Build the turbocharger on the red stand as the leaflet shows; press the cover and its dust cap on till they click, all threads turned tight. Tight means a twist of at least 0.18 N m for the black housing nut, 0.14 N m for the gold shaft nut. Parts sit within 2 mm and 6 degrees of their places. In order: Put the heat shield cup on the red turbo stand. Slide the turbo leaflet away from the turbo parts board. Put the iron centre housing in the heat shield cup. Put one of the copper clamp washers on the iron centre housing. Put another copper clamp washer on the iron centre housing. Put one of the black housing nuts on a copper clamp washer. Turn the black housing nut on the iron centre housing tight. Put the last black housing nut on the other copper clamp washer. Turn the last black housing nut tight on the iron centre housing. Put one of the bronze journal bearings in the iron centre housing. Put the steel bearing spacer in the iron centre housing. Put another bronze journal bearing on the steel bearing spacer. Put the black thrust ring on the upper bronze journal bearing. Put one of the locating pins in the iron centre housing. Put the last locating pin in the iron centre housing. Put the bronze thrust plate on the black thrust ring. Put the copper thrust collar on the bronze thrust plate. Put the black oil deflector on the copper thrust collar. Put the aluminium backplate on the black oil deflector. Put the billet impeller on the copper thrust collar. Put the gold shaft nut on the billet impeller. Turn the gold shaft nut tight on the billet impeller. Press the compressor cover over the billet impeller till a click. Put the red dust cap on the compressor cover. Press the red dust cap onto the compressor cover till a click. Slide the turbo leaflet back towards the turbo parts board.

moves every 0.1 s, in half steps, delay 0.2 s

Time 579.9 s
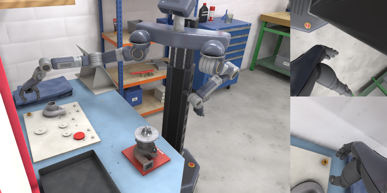C530 R332688560500600500403500477054t515512624i524581625m507581625r490540566l479540559e426641605 L608716598573514567527404489096t515512623i521394624m504394625r487393622l472396602e637649593

hold
hold
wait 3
R503498497
hold
hold
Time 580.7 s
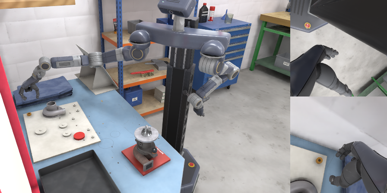C530 R331689563500600500403500476054t515512624i524581625m507581625r490540566l479540559e426642605 L608716598573513567527404489096t515512623i521394624m504394625r487393622l472396602e637649593

hold
B498498503
R503496500 B491490513
B482478526
B475470535
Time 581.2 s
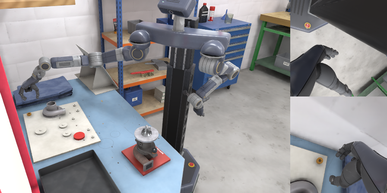C530 R331689561500600500403500476054t515512624i524581625m507581625r490540566l479540559e425642605 L608716599573513567527404489096t515512623i521394624m504394625r487393622l472396602e636649596

B474470535
B480477527
B491489513
hold
hold
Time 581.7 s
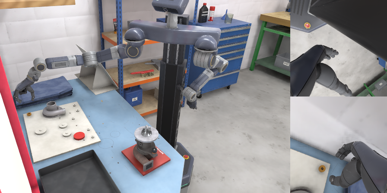C530 R326689555500600499406500465054t515512624i524581625m507581625r490540566l479540559e415642607 L597716623565514575528404493096t515512623i521394624m504394625r487393622l472396602e627649620

hold
hold
R498502507500500500500
hold
hold
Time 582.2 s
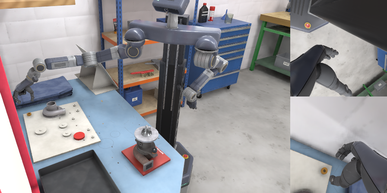C530 R327689553500600500406500465054t515512624i524581625m507581625r490540566l479540559e416641606 L598716621565514575528404493096t515512623i521394624m504394625r487393622l472396602e627649620

hold
R503498500
R503502500t500504500i500497500m500497500
R502524499t500505500i500495500m500495500
R502550496t500505500i500495500m500495500
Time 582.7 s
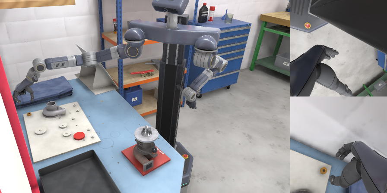C530 R327689553500600501406500465054t515513624i524581625m507581625r490540566l479540559e416642606 L598716621565514575528404493096t515512623i521394624m504394625r487393622l472396602e627649620

R504558495t500504500i500495500m500495500
R504552495t500502500i500499500m500499500
R503530498t501513498i499494499m500494498r500500498l500500499
Rt500501500i500499500m500499500r500501500l500499500
Rt501512498i499493499m500493499r500500499l500500499
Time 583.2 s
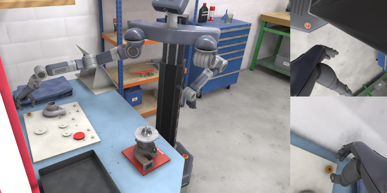C530 R327702552500600501406500465041t515519624i524575625m507575625r490540566l479540559e417647603 L597716621565513575528404493096t515512623i521394624m504394625r487393622l472396602e627649620

Rt499496501i500501501m500502501r500500501l500500501
Rt499496501
hold
R500496500m500501500
Rt500499500
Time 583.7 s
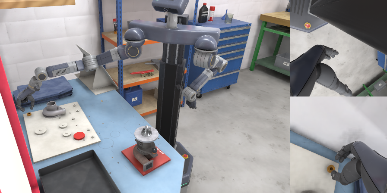C530 R327702552500600500406500465036t515522624i523573626m507573625r490540566l479539559e417647603 L597716621565513575528404493096t515512623i521394624m504394625r487393622l472396602e627649620

hold
hold
R501516502t500501500i500499500m500499500
R501532504499500498500
R501534504
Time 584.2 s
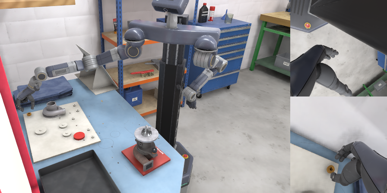C530 R327703552500600500406500465038t515520625i523573626m507573625r490540566l479539560e417647603 L597716621565514575528404493096t515512623i521394624m504394625r487393622l472396602e627649620

R502528503m500499500
R504522502
R502516503
R501508502
R501504502
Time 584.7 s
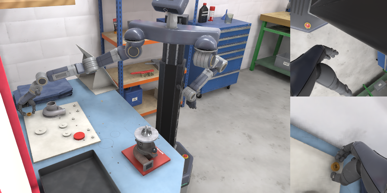C530 R327711553501600500406500465036t515521625i523572626m506572625r490540566l479539560e418650600 L597716621565514575528404493096t515512623i521394624m504394625r487393622l472396602e627649620

hold
R502500499
hold
hold
Rt500505500i500495500m500496500
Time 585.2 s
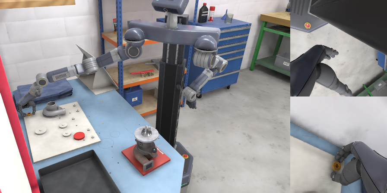C530 R327712552501600500406501465036t515521625i523572626m506572625r490540566l479539560e418650600 L597716621565513575528404493096t515512623i521394624m504394625r487393622l472396602e627649620

Ri500494500
Rt500505500i500494500m500496500
Rt500505500i500494500m500496500
Rt500505500i500494500m500496501
Rt500505500i500494500m500495501
Rt500500499i500498500m500495500
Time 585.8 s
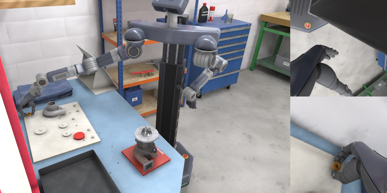C530 R327712552500600500406500465022t515528625i523564626m506566625r490540566l479539560e418650600 L597716621565514575528404493096t515512623i521394624m504394625r487393622l472396602e627649620

Rt500502499i500497499m500498499
Rt501509498i500495498m500497498r500500499l500500499
Rt501515497i499493498m500496498r500500497l500500497
R503494500t502518495i499492497m499494497l501500497
R503484500r500500497
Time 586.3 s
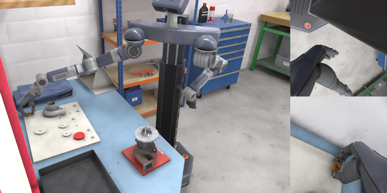C530 R327712552501600500406500465019t515528624i524561626m507563625r490540565l478539559e418650600 L597716621565513575528404493096t515512623i521394624m504394625r487393622l472396602e627649620

R501468502m499493497r500500497l501501498
R501442502t501515496l501500498e494478522
R501422502r500500497l500500498e492470526
R504428502r500500497l500500498
R503444500
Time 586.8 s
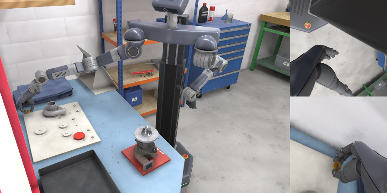C530 R326703552500600500406500465017t515530624i524561625m506563625r490540561l479540555e417646604 L597716621565513575528404493096t515512623i521394624m504394625r487393622l472396602e627649620

R503468500i498492498r500501497l500501498
hold
hold
Rr499501499l500501499
R502498499
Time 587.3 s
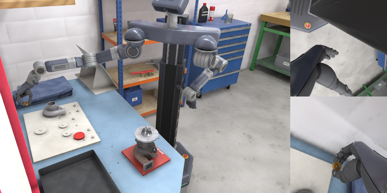C530 R327693553500600500406500465017t515530624i524561626m506563625r490541557l479541552e416643606 L597716621565513575528404493096t515512623i521394624m504394625r487393622l472396602e627649620

hold
R501494502r500502499 L503498500
R501484502e500486503 L503488500e500488500
R503470500e501472502 L501474502e500474500
R503458500e501462502 L501462502e500462500
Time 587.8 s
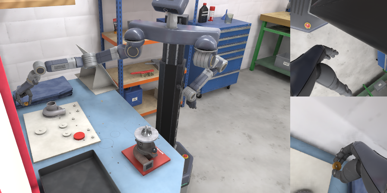C530 R327692553501600500406501465017t515530624i524561626m506563625r490543556l478542551e416642605 L598714621565514575528404493096t515512623i521394624m504394625r487393622l472396602e627648620

R503452500e501458502 L502454499e500458500
R503452500e500458500 L502454499e500458500
R502452499e500458500 L503456500e500458500
R502458499e500462500 L503462500e500462500
R503460500e500464500 L503464500e500464500
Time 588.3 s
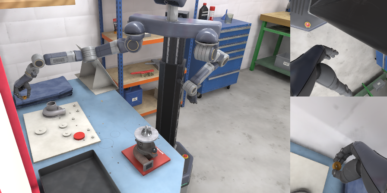C530 R327680553500600500406500465017t515530624i524561626m506563625r490543556l478542551e416631606 L597702621565514575528404493096t515512623i521394624m504394625r487393622l472396602e628636620

R503464500e500464500 L501466502e500464500
R501462502e500464500 L501464502e498464501
R503464500e500466500 L502466499e497466500
R503462500e500464500 L502466499e499464498
R503458500e500460500 L503462500e500462500
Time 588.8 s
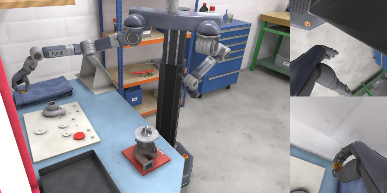C530 R327670553500600500406500465017t515530624i524560626m506563625r490543556l478542551e416621606 L597692621565514575528404493096t515512623i521394624m504394625r487393622l472396602e628626620

R502460499e500462500 L503462500e500462500
R503462500e502466499 L503466500e500464500
R503466500e502466499 L501468502e499466498
R503474500e502466499 L500476500e496470498
R503486500 L502490499
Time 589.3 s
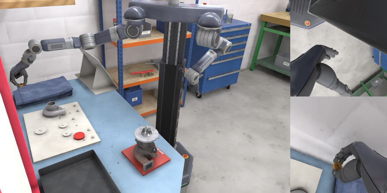C530 R327659553500600500406500465017t515530624i524560626m506563625r490543556l478542551e416610606 L597682621565514575528404493096t515512623i521394624m504394625r487393622l472396602e628616620

L503498500
hold
hold
R501496502
R503496500498498501500 L503500500
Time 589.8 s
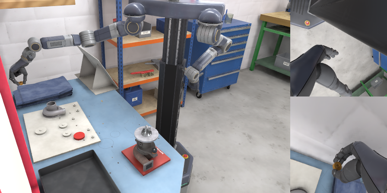C530 R327658553501600500406500465017t515530624i524560626m506563625r490543556l478542551e416608606 L597681621565514575528404493096t515512623i521394624m504394625r487393622l472396602e627614620

R524496482498488501500
R548498460500476500500
R561498448500468500500
R567498446500466500500
R570498443500464500500e509514508
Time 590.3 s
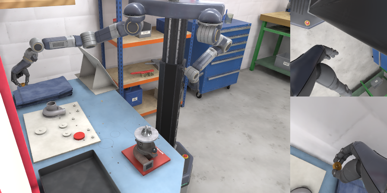C530 R335658545500600499413500450017t515530624i524560626m506563625r490543556l478542551e418612608 L597681621565514575528404493096t515512623i521394624m504394625r487393622l472396602e627614620

R569498442500464500500e505510504
R567498443500464500500e503510498
R567498443500464500500
R567496443500464500500
R569498442499464498500
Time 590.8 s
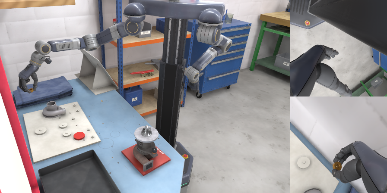C530 R353658529500600500435500424017t515530624i524560626m506563625r490543556l478542551e420616609 L597681621565514575528404493096t515512623i521394624m504394625r487393622l472396602e627614620

R570498443499464498500
R570498446500464500500e500502483
R571498448500464500500e497498482
R573496451500464500500
R577498456500464500500i498492497m501493498
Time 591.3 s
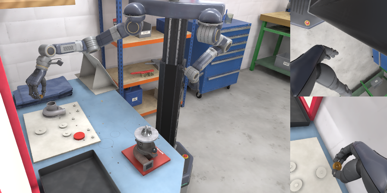C530 R372658514500600500466500406017t515530624i524560626m506563625r490543556l478542551e420617604 L597681621565513575528404492096t515512623i521394624m504394625r487393622l472396602e627614620

R578498458500464500500
R578498460500464500500
R580496464500464500500e500500480
R583498464499464498500e499498478
R580498464499466498500
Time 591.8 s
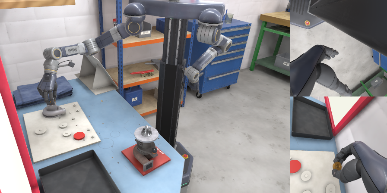C530 R394658502499600500500500400017t515530624i523560625m507563626r490543556l478542551e420619598 L597680621565513575528404492096t515512623i521394624m504394625r487393622l472396602e627614620

R580498464500466500500
R583498464500464500500
R583498464500464500500
R580498464500464500500e501492457
R580498464500464500500e501490454
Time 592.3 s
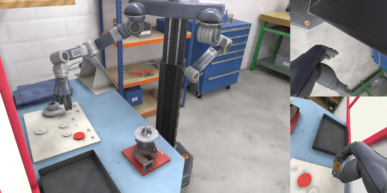C530 R416658491500600500534500406017t515530624i523560625m507563626r490543556l478542551e421620589 L597681621565513575528404493096t515512623i521394624m504394625r487393622l472396602e627614620

R580498464500464500500e506494451
R581498465500464500500e509494448
R581498468500464500500e514494448
R582498470499464498500e517494448
R583500474499466498500e517492448
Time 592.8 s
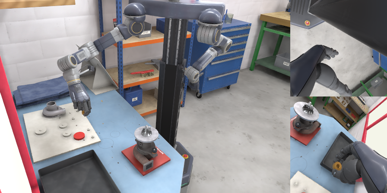C530 R438658481499600500564501423017t515530624i523560625m507563626r490543556l478542551e423617575 L597680621565513575528404492096t515512623i521394624m504394625r487393622l472396602e627614620

R585500480500466500500
R586500482500464500500
R585502484500464500500
R588502488500464500500
R589502489498464501500e529490451
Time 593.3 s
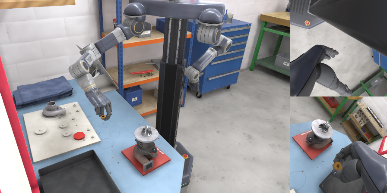C530 R461659475500600500587500450017t515530624i523560625m507563626r490543556l478542551e430616560 L597681621565513575528404492096t515512623i521394624m504394625r487393622l472396602e627614620

R587502490498464501500
R586502489500466500500
R586502489499466498500
R587502490499464498500t502516495
R587502490500464500500e557480443
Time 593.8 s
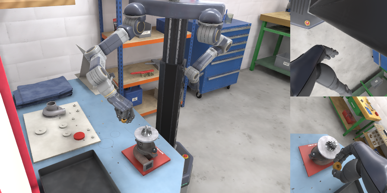C530 R485660471500600500598500482017t515530624i523560625m507563626r490543556l478542551e440614546 L598681621565514575528404492096t515512623i521394624m504394625r487393622l472396602e627614620

R580502491500468500500
R568502492500472500500
R542500496500482500500
R514500499
hold
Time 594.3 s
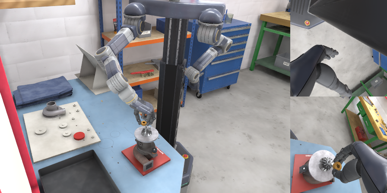C530 R505661468500600500599500510017t515530624i523560625m507564626r490543556l478542551e455610534 L598681621565514575529404492096t515512623i521394624m504394625r487393622l472396602e627614620

hold
hold
hold
hold
R500500503
R498500504
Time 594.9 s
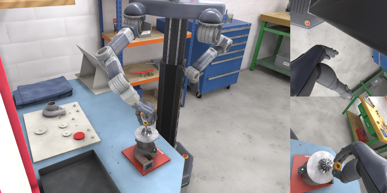C530 R505661468500600500599500510017t515530624i523560625m507564626r490543556l478542551e455610534 L598681621565514575529404492096t515512623i521394624m504394625r487393622l472396602e627614620

hold
hold
hold
R505500511499500498500
R510502520
R509502523499500496500
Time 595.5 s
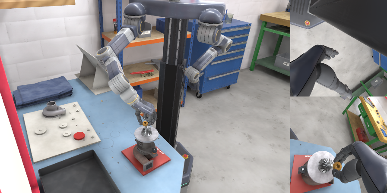C530 R505662469500600500600500510017t515530624i523560625m507564626r490543556l478542551e454611535 L598681621565514575529404492096t515512623i521394624m504394625r487393622l472396602e627614620

R507502520499500496500
R504506512
R501508504
R501508502
R501508502
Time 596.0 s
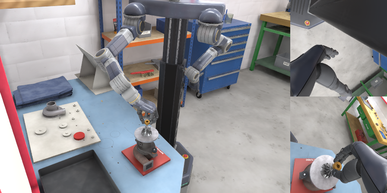C530 R507663473502600499599498510017t515530624i523560625m507564626r490543556l478542551e452614538 L598681621565514575529404492096t515512623i521394624m504394625r487393622l472396602e627614620

R500508503
R500506503t503515496i499493498m499492497
R500506503
R501506502
hold
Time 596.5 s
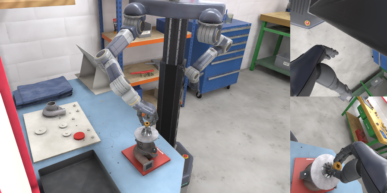C530 R507666473502600499599498510017t516530624i524560626m506563626r490543556l478542551e453615538 L598681621565514575529404492096t515512623i521394624m504394625r487393622l472396602e627614620

hold
R501500504500530500500e471510524
R501500504500562500500
R501500504500572500500
R502500503500574500500
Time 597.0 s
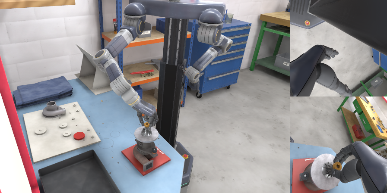C530 R507666473502600499599498487016t515530625i524560625m506563626r490543556l478542551e447618543 L598681621565514575529404492096t515512623i521394624m504394625r487393622l472396602e627614620

R502500503498574501500
R502500503497574500500e476514535
R502500503499574498500
R504500505500574500500
R504500505500574500500
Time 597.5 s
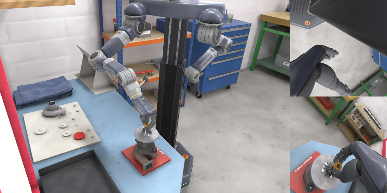C530 R507666473501600497568497426016t515531624i524560625m506564626r490543556l478542551e440623553 L598681621565513575529404492096t515512623i521394624m504394625r487393622l472396602e627614620

R504500502500574500500
R504500502501574502500
R504500502501574502500
R504502502498574501500e549512472
R502500503498574501500
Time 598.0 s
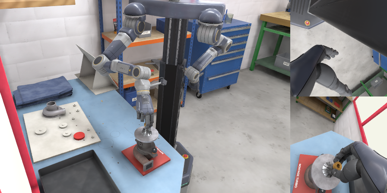C530 R508666472499600498504498400016t514531624i524560626m506564626r490543556l478542551e449629551 L598681621565514575528404492096t515512623i521394624m504394625r487393622l472396602e627614620

R502500503501574502500
R504502502501574502500e565494460
R504500502501574502500m500490496
R502500503501568502500
R502500503500542500500
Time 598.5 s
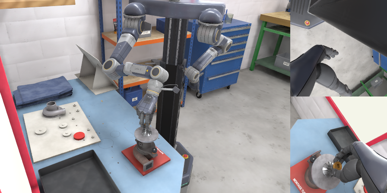C530 R508666472497600499439497421016t515531624i524561626m506564626r490543556l478542551e464629542 L598681621565513575528404492096t515512623i521394624m504394625r487393622l472396602e627614620

R504500505500516500500
hold
hold
Rt501507498i499496499m500495498
Rt499500500i500499500m500499500
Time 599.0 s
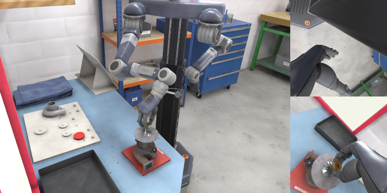C530 R507666472497600499425497434017t515531624i524561626m507565626r490543556l478542551e470629539 L598681621565513575529404492096t515512623i521394624m504394625r487393622l472396602e627614620

Rt500498500i500501500m500501500
R502500503t500497500i500502500m500502500
Rt500496500i500503500m500503500
Rt500496500i499506499m500504499r500499502l500499502
Ri499506499r500497503l500498504
Ri500503499m500501499r500499505l500499503
Rm500498500r500499503l501498503
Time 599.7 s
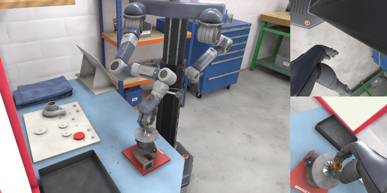C530 R508666472497600499425497434027t515526625i524567626m507570626r490542557l478541552e470629539 L598681621565514575529404492096t515512623i521394624m504394625r487393622l472396602e627614620

Ri500499500r500501504l501498503
R500498503500498500500r500499505l501499503
R500500503500494500500r500499505
R500500503500478500500l500500501
R500500503503452500500l500500501e456504518
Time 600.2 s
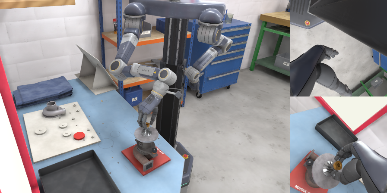C530 R508666472497600499426497433028t515526624i523568625m507569626r490541564l479538558e469629540 L598681621565514575529404492096t515512623i521394624m504394625r487393622l472396602e627614620

R498500504503428500500l500500501
R497498502502412499500e424502541
R498498504503404498500
R498498504503400498500
R498498501502402499500e439480528
